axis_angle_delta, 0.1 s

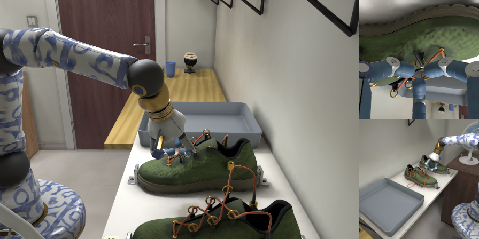R 526 51 1200, 19 46 -86, -85 52 9, 15, tips 0 -15 132, 14 8 132, -13 7 133. Base. Camera 642 -643 1567, -15 92 -37, 99 17 1

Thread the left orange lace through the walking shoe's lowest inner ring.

position: 0.1 -0.5 -0.4; rotation: 0.73 0.38 -0.57 9.7; gripper: 1.4; thumb: 0.0 0.0 0.0; index: -0.1 0.0 0.0; middle: 0.0 0.0 0.0
base: 0.0 0.0 0.0
